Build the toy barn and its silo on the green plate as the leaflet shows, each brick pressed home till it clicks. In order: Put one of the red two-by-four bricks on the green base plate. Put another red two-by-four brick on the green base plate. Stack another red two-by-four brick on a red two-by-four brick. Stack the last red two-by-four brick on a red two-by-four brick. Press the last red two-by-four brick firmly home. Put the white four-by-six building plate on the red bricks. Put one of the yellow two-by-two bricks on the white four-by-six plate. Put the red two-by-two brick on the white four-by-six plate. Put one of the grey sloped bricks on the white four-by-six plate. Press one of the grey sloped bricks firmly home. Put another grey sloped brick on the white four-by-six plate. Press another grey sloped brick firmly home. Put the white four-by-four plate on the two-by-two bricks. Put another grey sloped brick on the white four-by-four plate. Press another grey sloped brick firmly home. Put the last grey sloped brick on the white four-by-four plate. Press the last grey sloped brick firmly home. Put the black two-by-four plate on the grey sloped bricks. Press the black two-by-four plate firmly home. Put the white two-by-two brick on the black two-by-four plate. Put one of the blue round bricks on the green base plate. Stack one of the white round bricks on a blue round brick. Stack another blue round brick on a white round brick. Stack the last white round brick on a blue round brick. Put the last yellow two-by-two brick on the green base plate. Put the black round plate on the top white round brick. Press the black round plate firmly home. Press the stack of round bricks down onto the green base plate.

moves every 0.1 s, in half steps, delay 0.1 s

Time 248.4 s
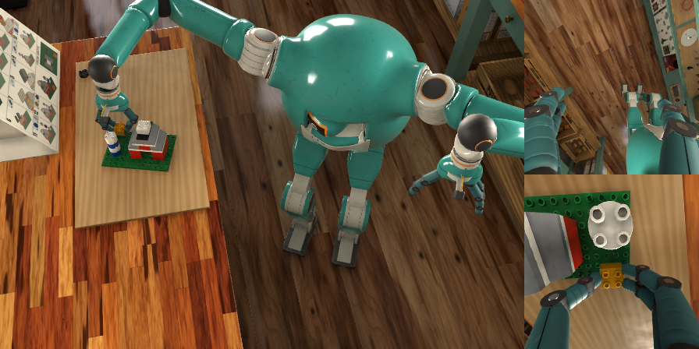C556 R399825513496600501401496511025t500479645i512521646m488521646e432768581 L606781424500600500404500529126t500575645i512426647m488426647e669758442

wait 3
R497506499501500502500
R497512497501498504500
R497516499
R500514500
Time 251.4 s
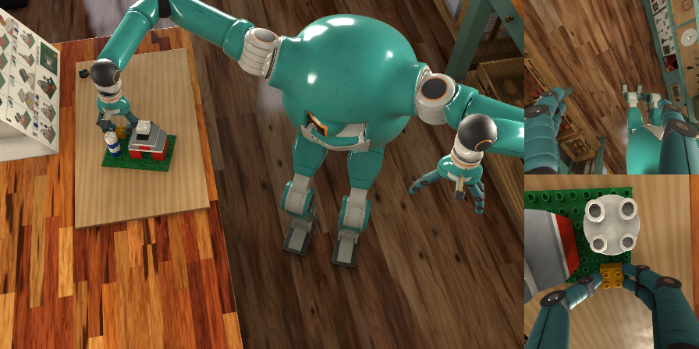C556 R399828513495600501401494510025t500479644i512522646m488522646e432769581 L606781424500600500404500529126t500575645i512426647m488426647e669758442

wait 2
R500508500t500525489m500477491
R500512500
R500516500501500502500
R500518500501500504500
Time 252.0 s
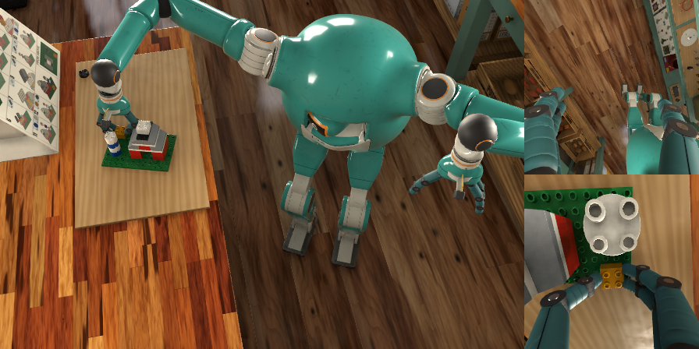C556 R399828513494600501401494510025t500479644i512522646m488522646e432769581 L606781424500600500404500529126t500575645i512426647m488426647e669758442

R498514501501500497500
R497512499500500492500
R497508499
R500504500500500500500
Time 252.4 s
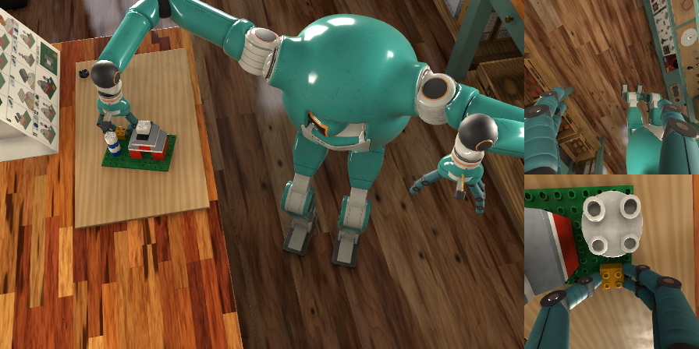C556 R399829513494600501401494510025t500479644i512522646m488521646e432769581 L606781424500600500404500529126t500575645i512426647m488426647e670758442

R500502500501500502500
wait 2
Rt500514495i500489496m500488496
Rt500499500i500499500m500499500
Rt500499500i500501500m500501500
Rt500498500i500502500m500502500
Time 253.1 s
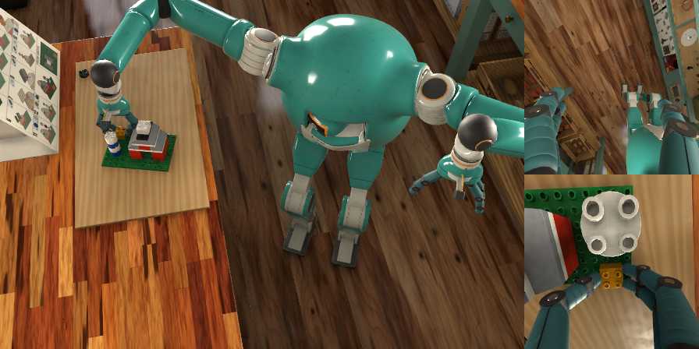C556 R398829513495600501401495510028t500477645i512522646m488522646e432769581 L606781424500600500404500529126t500575645i512426647m488426647e670758442

Rt500497500i500503500m500503500
hold
Ri500502500m500502500
hold
Rt500499500m500501500
Rt500498500i500501500m500501500
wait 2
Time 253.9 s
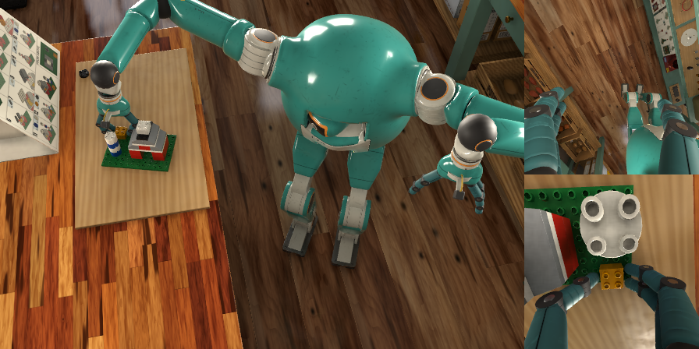C556 R398829513495600501401495510036t500473645i512526646m488526646e432769581 L606781424500600500404500529126t500575645i512426647m488426647e669758442

hold
R500480500t500499501
R500458500
R500434500e501482497
R500418500e498484492
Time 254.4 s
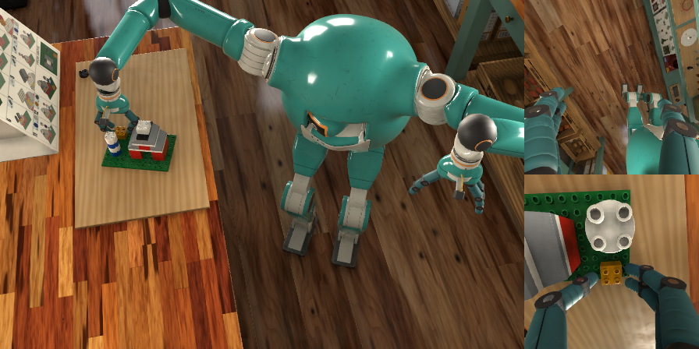C556 R398826513495600501401495510038t500472645i512526646m488527646e432769581 L606781424500600500404500529126t500575645i512426647m488426647e669758442

R499426498e495490489
R499446498e495492489
R500472500
hold
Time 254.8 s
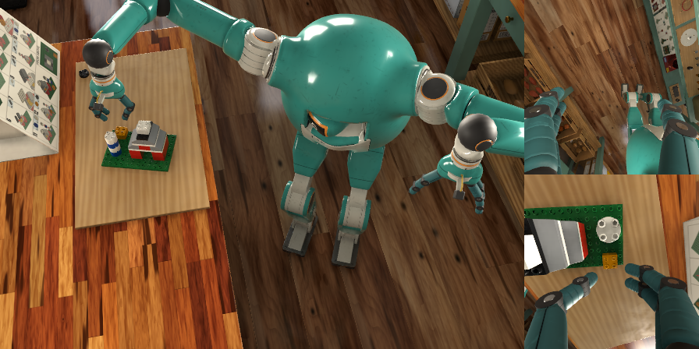C556 R398810513495600501401495510038t500471646i512527646m488527646e432766580 L606781424500600500404500529126t500575645i512426647m488426647e670758442

hold
hold
Rt500498501i500503501m500503501
Rt500487503i500514503m500514503
Rt500472504i500526504m500526504
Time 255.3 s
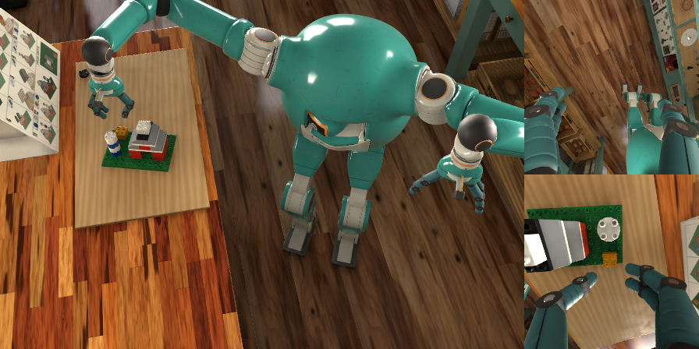C556 R398809513495600501401495510041t500470646i512528647m488528647e432766580 L606781424500600500404500529126t500575645i512426647m488426647e670758442

Rt500461500i500539500m500539500
Rt500466497i500535497m500535497
Rt500480496
Rt500491497
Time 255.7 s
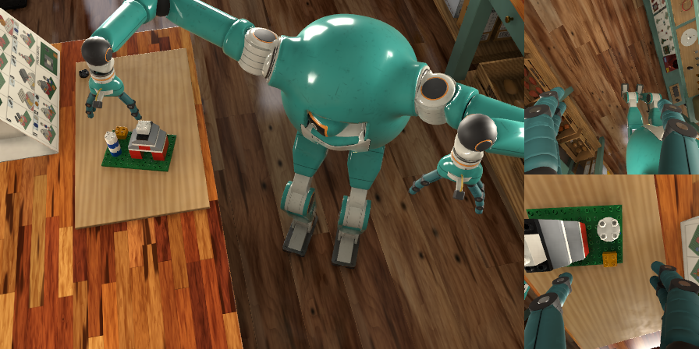C556 R398809513495600501401495510114t500433648i512564649m488564649e432766580 L606781424500600500404500529126t500575645i512426647m488426647e670758442

hold
hold
R500494500
R500488500
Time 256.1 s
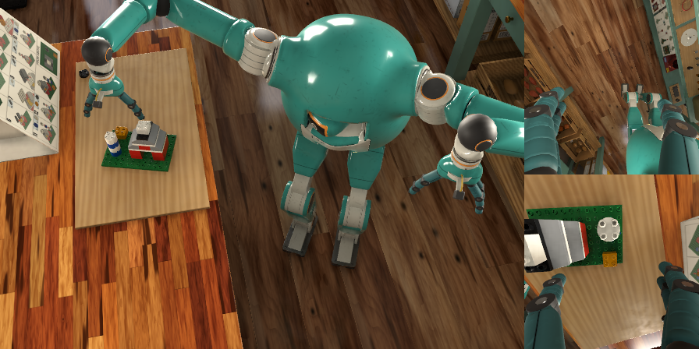C556 R398809513495600501401495510126t500425646i512574647m488574647e432766580 L606781424500600500404500529126t500575645i512426647m488426647e670758442

R499484498
R498482501t500505500i500496500m500496500
R496484508500496500500t500513500i500488500m500488500
R490490516500490500500
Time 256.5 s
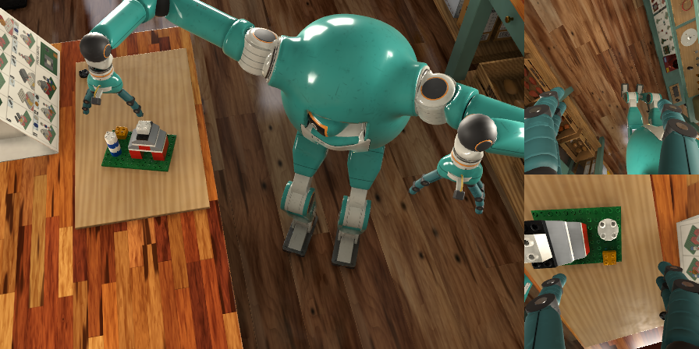C556 R398805513495600501401495510126t500428646i512571647m488571647e431766579 L606781424500600500404500529126t500575645i512426647m488426647e670758442

R484496528500482500500t500510499i500490499m500490499
R476500539500476500500t500507499i500490499m500490499
R470504551499468498500t500506500i500489500m500489500
R464508559499464498500t500505500i500488500m500488500
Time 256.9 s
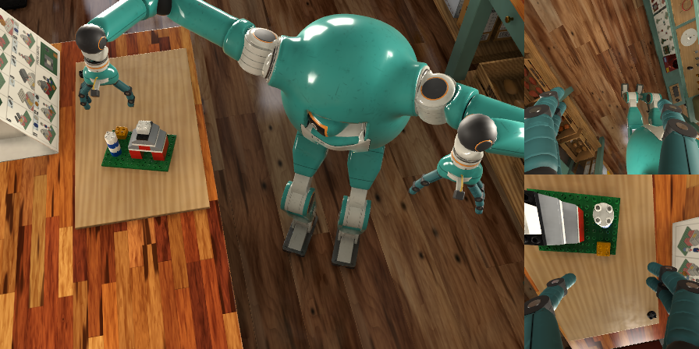C556 R394805520495600500400495495098t500441645i512556646m488556647e433767582 L606781424500600500404500529126t500575645i512426647m488426647e670758442

R461510564502460499500t500506500i500487497m500488498
R460512567502458499500t500508500i500488494m500488494
R460514565499458498500t500508500i500487487m500487488
R460514565499458498500t500509499i500488487m500488486e514500517
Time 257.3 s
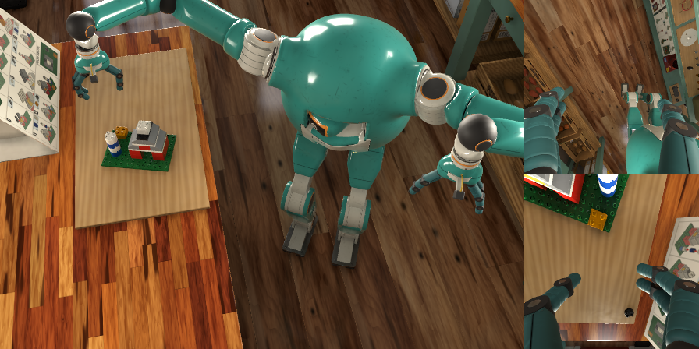C556 R386807534497600499406497466075t500449645i512540642m488541643e436770587 L606781424500600500404500529126t500575645i512426647m488426647e670758442

R460516567502460499500t500509495i500490490m500490490e513500515
R460516567502460499500t500509492i500497496m500497495
R460518565500458500500t500510488i500498499m500497499
R460518565502458499500t500511489
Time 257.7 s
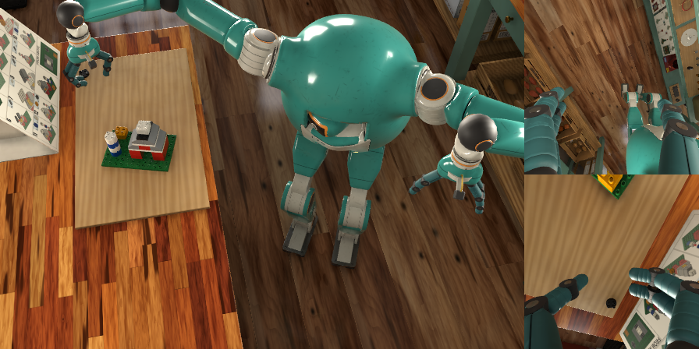C556 R377810548499600498420498440052t500460639i512529631m488530631e438771589 L606781424500600500404500529126t500575645i512426647m488426647e670758442

R461520564502458499500t500509495i500498499m500498499
R461520563502460499500t500505503i500493498m500493498
R461524563503460501500t500496502i500499500m500499500
R464524559503462501500t500499497m500501501
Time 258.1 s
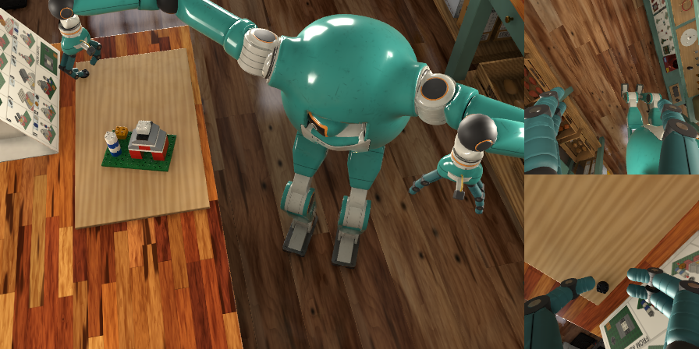C556 R368815561500600499441499419038t500470634i512526630m488525630e437772589 L606781424500600500404500529126t500575645i512426647m488426647e669758442

R469524554502466499500t500501495m500503501
R472522544500470500500
R478524536501476502500t500503499i500497499m500496499
R484524528503482501500t500501500i500501500m500501500
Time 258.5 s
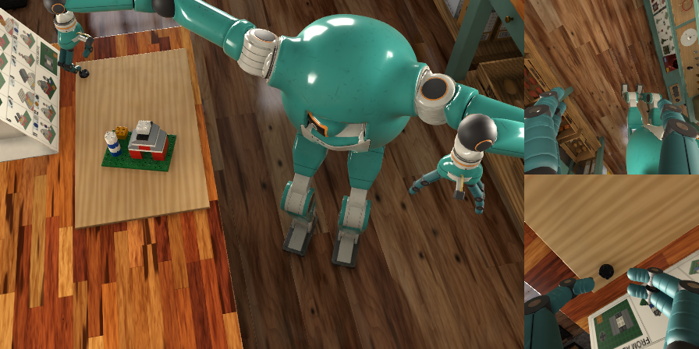C556 R362820572500600499463499407040t500470630i512527631m488528631e435773586 L606781424500600500404500529126t500575645i512426647m488426647e670758442

R488522516502490499500m500501500
R494520508500494500500
R499516503
R501512502
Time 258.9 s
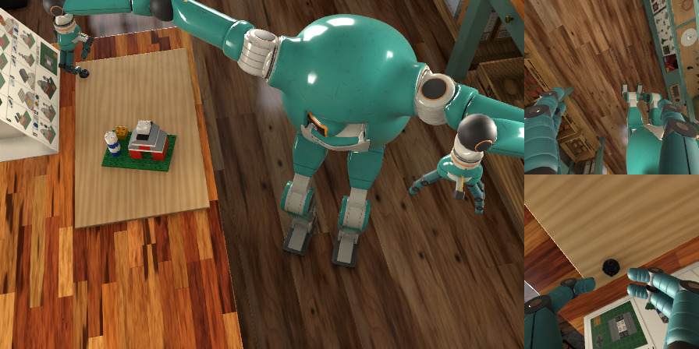C556 R360824575500600500470500405040t500471630i512528630m488528631e433774584 L606781424500600500404500529126t500575645i512426647m488426647e670758442

R500506500
R500504500
hold
hold
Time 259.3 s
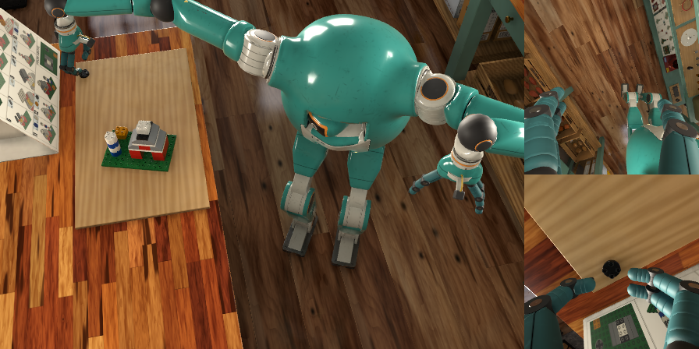C556 R360826576500600500470500405040t500471630i512528630m488528631e434775585 L606781424500600500404500529126t500575645i512426647m488426647e669758442

R500500500
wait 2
R500510500
R500520500
R500532500
R500538500
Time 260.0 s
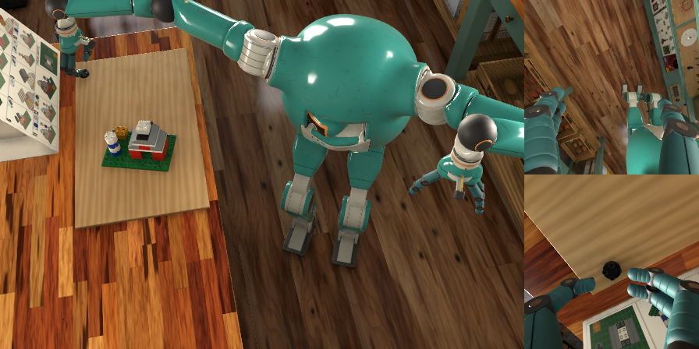C556 R360828576500600500470500405040t500471630i512528630m488528631e434777585 L606781424500600500404500529126t500575645i512426647m488426647e669758442

R500534500
R500522500
R500512500
R500510500t500505500i500496500m500496500
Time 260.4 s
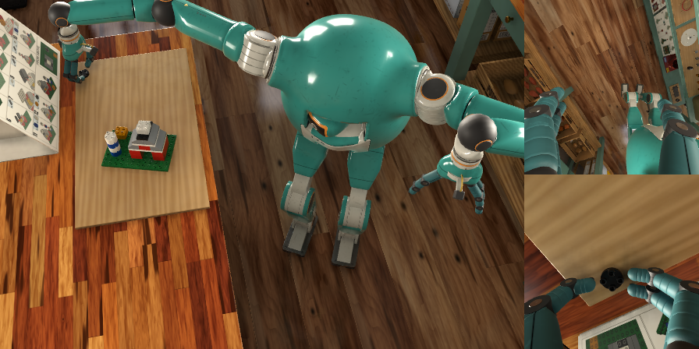C556 R360834576500600500470500405040t500471630i512528630m488528631e434780585 L606781424500600500404500529126t500575645i512426647m488426647e669758442

Rt500512500i500488500m500488500
R500504500t500512500m500488500
Rt500499499i500500499m500500499
Rt500500497i500500498m500499498
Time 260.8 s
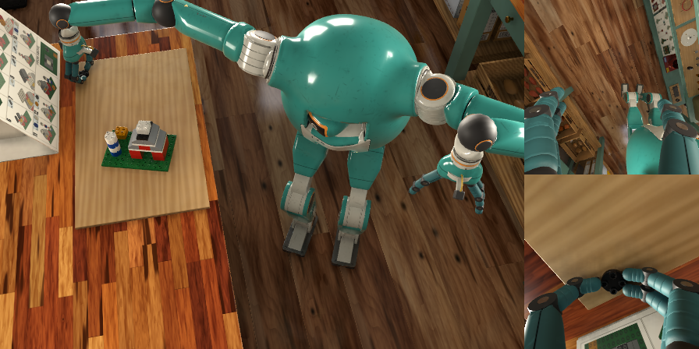C556 R360836576500600500470500405025t500479630i512520631m488521631e434781585 L606781424500600500404500529126t500575645i512426647m488426647e669758442

Rt500504496i500497498m500496497
Rt500507496i500495497m500494497
Ri500495498m500495498
Rt500507498i500493498m500493498
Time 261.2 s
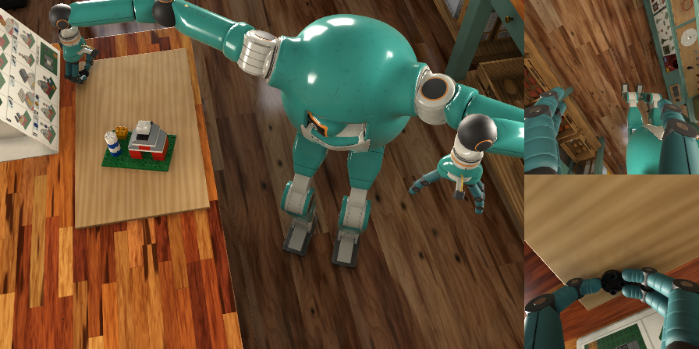C556 R360836576500600500470500405024t500479628i512521629m488521630e434781585 L606781424500600500404500529126t500575645i512426647m488426647e669758442

hold
R500496500
R500492500m500492497
R500486500
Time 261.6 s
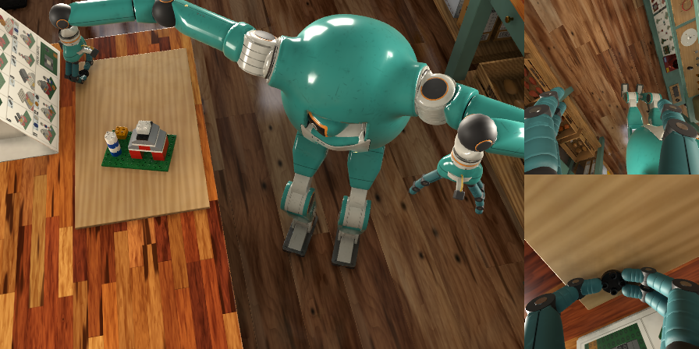C556 R360836576500600500470500405023t500480627i512520630m488520631e434781585 L606781424500600500404500529126t500575645i512426647m488426647e669758442

R500480500
R497474499
R499470498
R503466495500502500500
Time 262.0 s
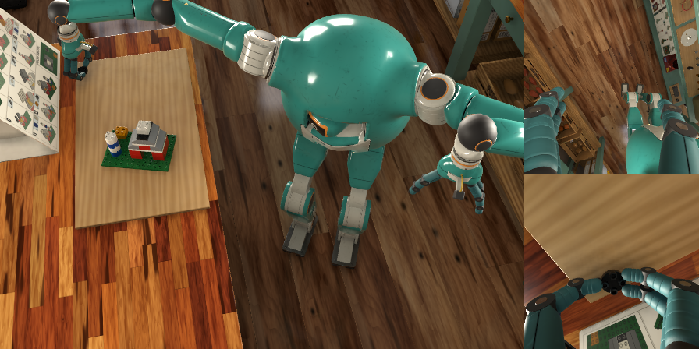C556 R359832576500600500470500405023t500480628i512520630m488520631e434779585 L606781424500600500404500529126t500575645i512426647m488426647e669758442

R506462486500504500500e503476503
R517462461500508500500e512478511
R530464434498514501500
R542466412496520501500t500505499i500492496m500492496
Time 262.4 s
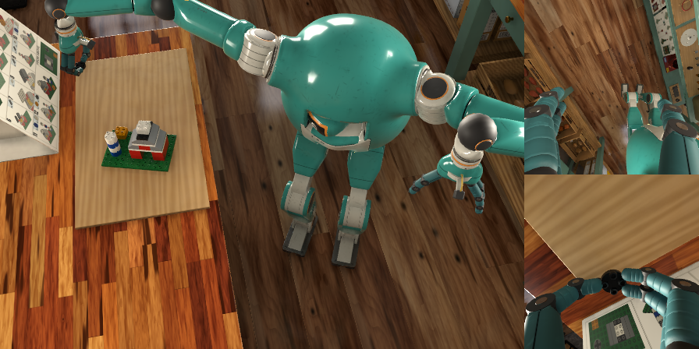C556 R360825573500600500467499405023t500480628i512520630m488520631e435774586 L606781424500600500404500529126t500575645i512426647m488426647e670758442

R548468399496522501500
R550472392496522501500
R550474392496524501500
R550476390496524499500
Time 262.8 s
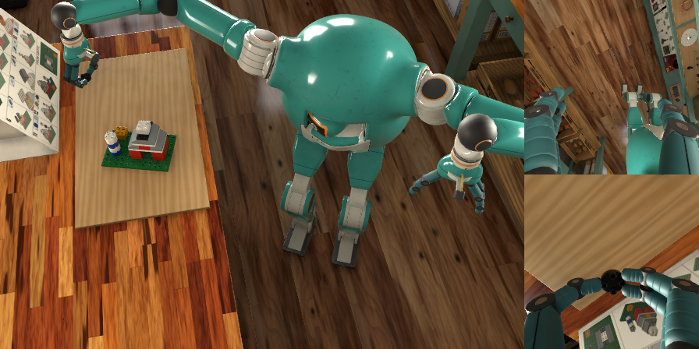C556 R371817551498600498453497412023t500479628i512520630m488520631e437774588 L606781424500600500404500529126t500575645i512426647m488426647e669758442

R551478390494524502500e486492481
R551480388494524502500e481484472
R550482392496524501500
R550484392496524501500
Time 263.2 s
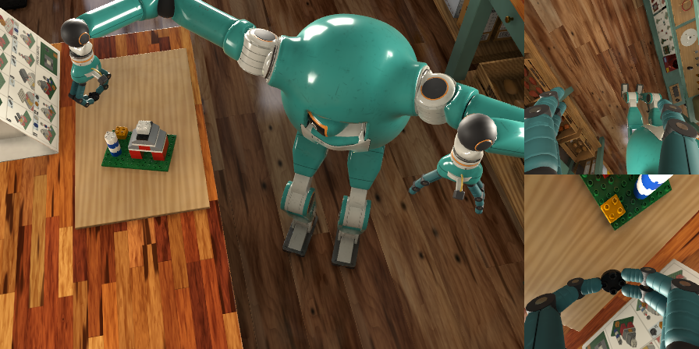C556 R382812527495600495438493422023t500479628i512520630m488520631e434772584 L606781424500600500404500529126t500575645i512426647m488426647e670758442

R549484395496522501500
R541488410496520501500
R536492426496516501500
R525496446498512501500
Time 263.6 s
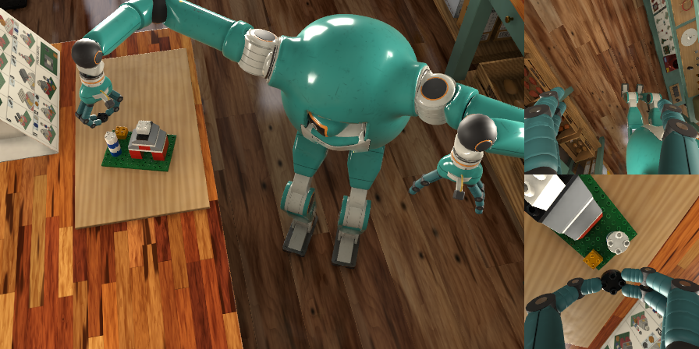C556 R392809506493600494426491433023t500479628i512520630m488520631e429769575 L606781424500600500404500529126t500575645i512426647m488426647e669758442

R516500464498508501500
R507508483
R503514495
R500512500
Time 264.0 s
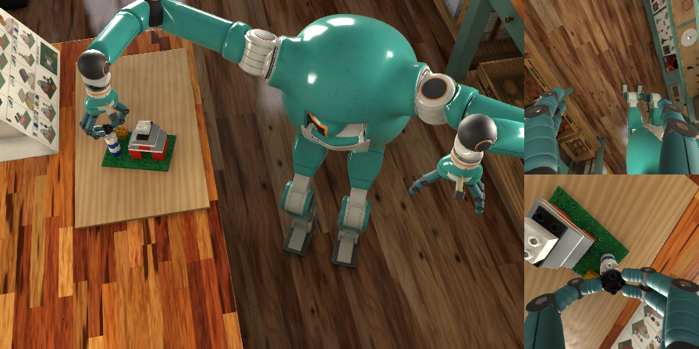C556 R397809497492599494422490438023t500479628i512520630m488520631e426767570 L606781424500600500404500529126t500575645i512426647m488426647e669758442

R500506500
hold
hold
hold
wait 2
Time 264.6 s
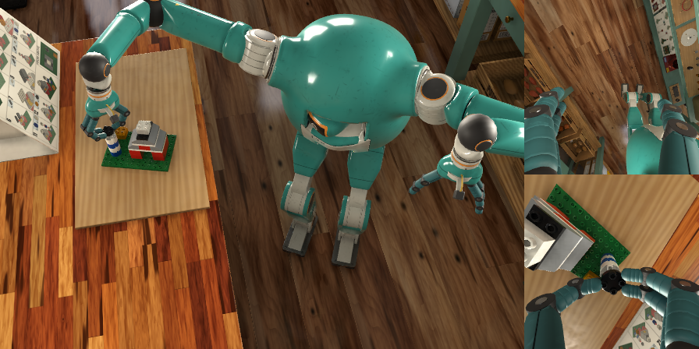C556 R397811497492599493422490438023t500479628i512520630m488520631e427767570 L606781424500600500404500529126t500575645i512426647m488426647e670758442

R500510500499500503500
R503518501497498505500
R503518501
R500514500
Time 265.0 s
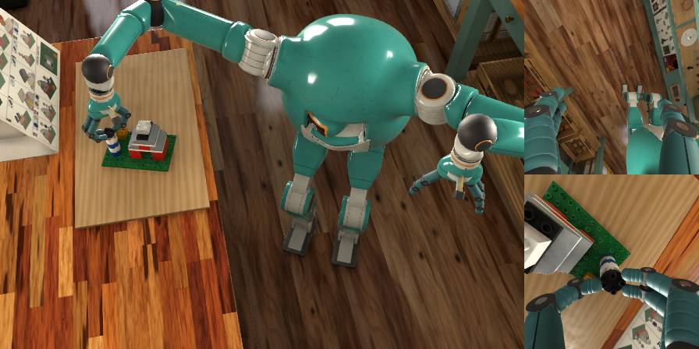C556 R397813497490599492423487437023t500479628i512520630m488520631e427768572 L606781424500600500404500529126t500575645i512426647m488426647e670758442

R500510500
hold
Rt500505500i500492495m500492495
hold
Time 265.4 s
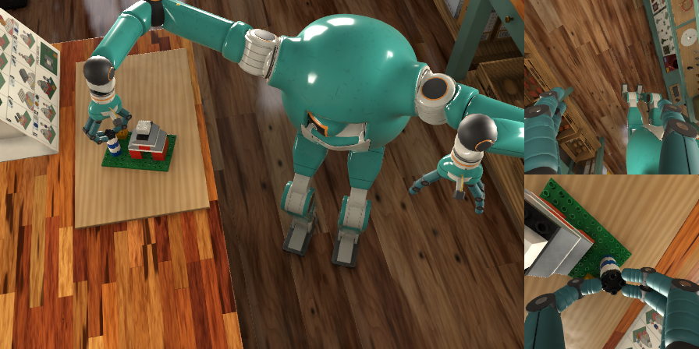C556 R397815497490599492423487437023t500480628i512520630m488520631e427769572 L606781424500600500404500529126t500575645i512426647m488426647e670758442

hold
R500508500
R500512500
R500514500
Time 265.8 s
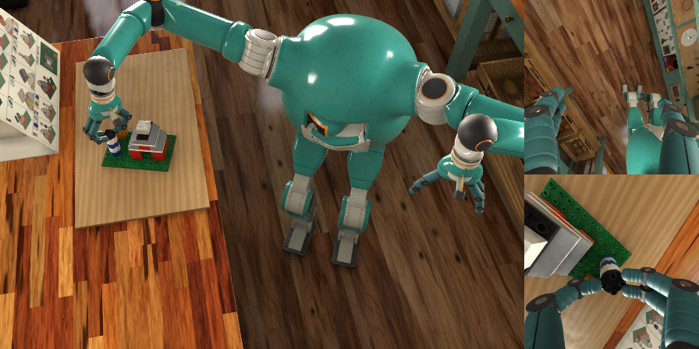C556 R397815497490599492423487437023t500480628i512520630m488520630e427769572 L606781424500600500404500529126t500575645i512426647m488426647e669758442

R498516501
R498510501
R498506501
hold
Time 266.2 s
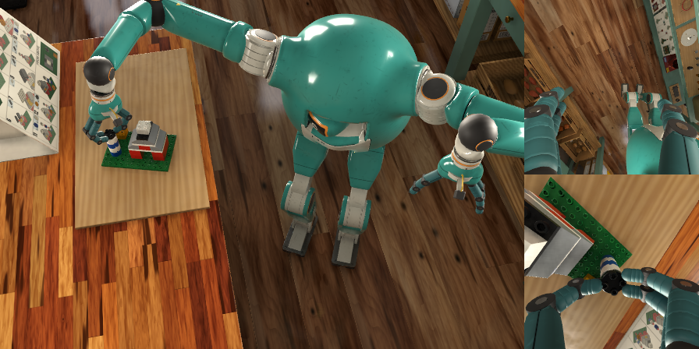C556 R397815497490599492423487437023t500480627i512520630m488520630e427769572 L606782424500600500404500529126t500575645i512426647m488426647e670758442

Rt500504502
hold
hold
Rt500502501i500496498m500495498
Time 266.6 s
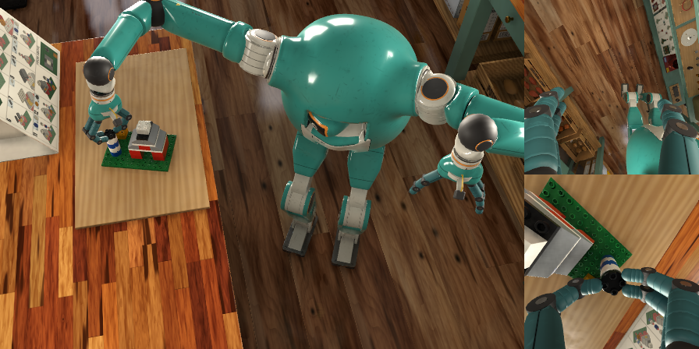C556 R397815497490599492423487437023t500480627i512520630m488520630e427769572 L606781424500600500404500529126t500575645i512426647m488426647e670758442

Rt500500499i500499500m500499500
R500506500t500498500i500502500m500502500
Rt500497501i500503500m500503500
Rt500496502i500504500m500504500
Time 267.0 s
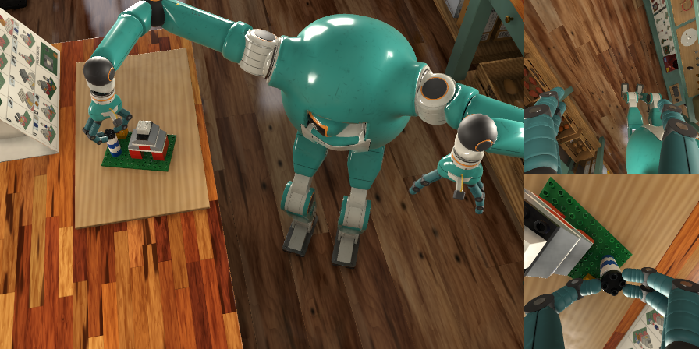C556 R397815497490599492423487437025t500479626i512521630m488522630e427769572 L606781424500600500404500529126t500575645i512426647m488426647e670758442

Rt500497501
Ri500502500m500502500
Rt500498500i500502500
Rt500498501m500501500
hold
Rt500498501
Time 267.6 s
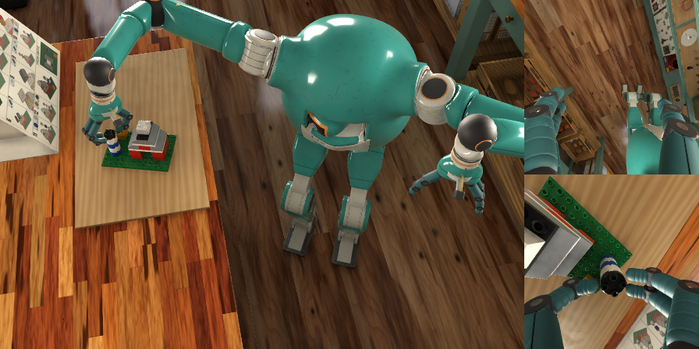C556 R397816497490599492423487437035t500474629i512526630m488525630e427769572 L606781424500600500404500529126t500575645i512426647m488426647e669758442

Rt500499501
Ri500500501
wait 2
R500490500e501488497
R500482500e498492494
R500476500e499496496
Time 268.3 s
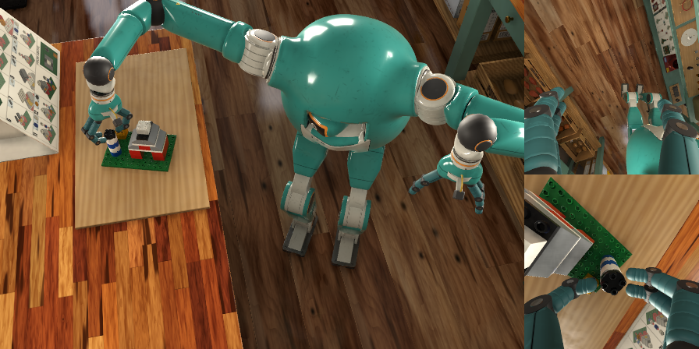C556 R397814497490599492423487437036t500473629i512526631m488526630e427768572 L606782424500600500404500529126t500575645i512426647m488426647e669758442

R500476500t500505500i500495500m500496500
R500486500502500499500m500495500
R499494498501500497500i500495499
R497500499505500494500t500503500i500495499m500495500
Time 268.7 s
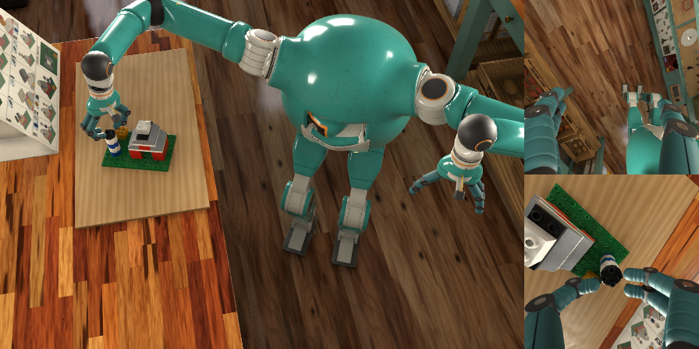C556 R397810497490599492423488437028t500477629i512522631m488522630e427767571 L606781424500600500404500529126t500575645i512426647m488426647e669758442

R498500501505500494500i500495500m500495500
R500500500506502494500t500502500i500495500m500495500
R500502500506502492500t500503500i500495500m500495500
R499502498506500492500t500504500i500495500m500495500
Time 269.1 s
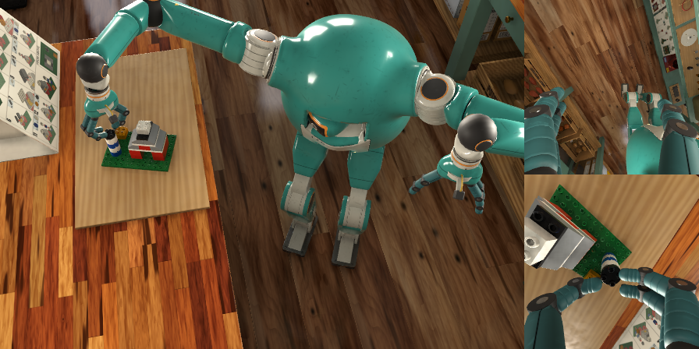C556 R397810497495600496422494438020t500479630i512517630m488517630e426766569 L606781424500600500404500529126t500575645i512426647m488426647e669758442

R497502499505500494500t500504500i500495500m500495500
R498500501505502494500t500504500i500496500m500495500
R500502500t500504500i500497500
R500504500t500504500
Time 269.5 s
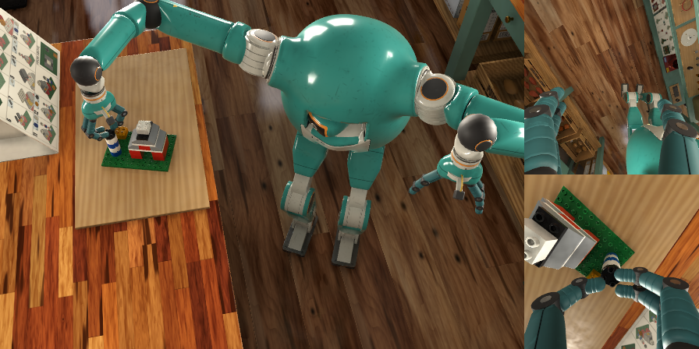C556 R397811497500600500422500438010t500484630i512511630m488511630e425765566 L606781424500600500404500529126t500575645i512426647m488426647e669758442

R500508500t500500499i500499500m500500501
R500512500t500503498i500497499m500497499
R500516500t500503500i500500501m500500501
R500516500t500503499i500498499m500498499
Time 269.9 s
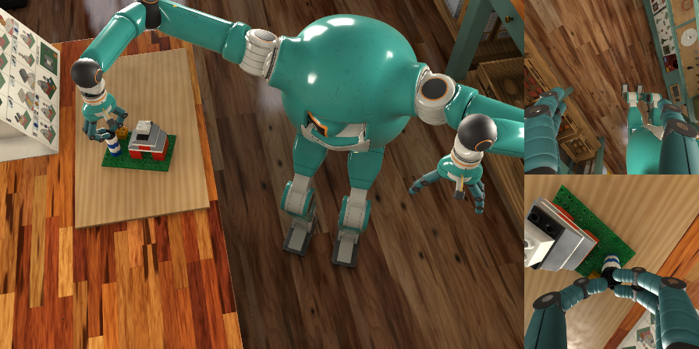C556 R397812497500600500422500438006t500486629i512510630m488510631e425765566 L606781424500600500404500529126t500575645i512426647m488426647e669758442

R501518502t500505498i500496499m500497499
R501518502t500505497i500497499m500497499
R498516501t500503500m500498500
R501514502t500500501i500500501m500500501
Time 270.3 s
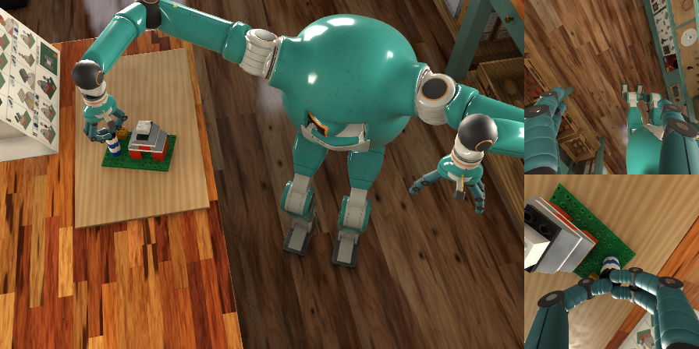C556 R397814497499600499422499438000t500492626i512506628m488506628e425765566 L606781424500600500404500529126t500575645i512426647m488426647e669758442

Rt500498503i500502503m500502503
Rt500497503i500503503m500503503
hold
Rt500496503i500504503m500504503
R501508502t500491504i500509504m500509504
R501504502t500483504i500514504m500514504
R501498502t500479504i500523503m500519503
R501490502t500480503i500519502m500520502
